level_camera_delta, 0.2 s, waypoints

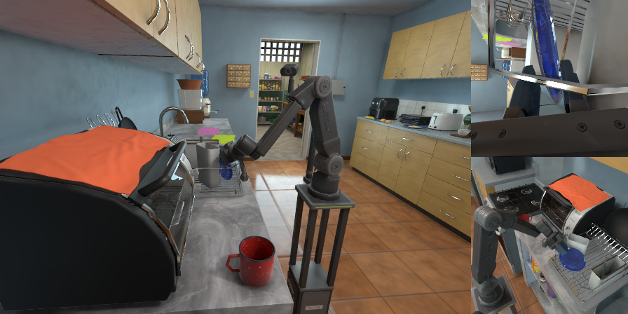R -31 296 860, -38 55 74, -78 24 -58, 27. Camera 1353, 1 32 95, 100 -2 0

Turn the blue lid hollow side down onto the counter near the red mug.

R500499500500500500473
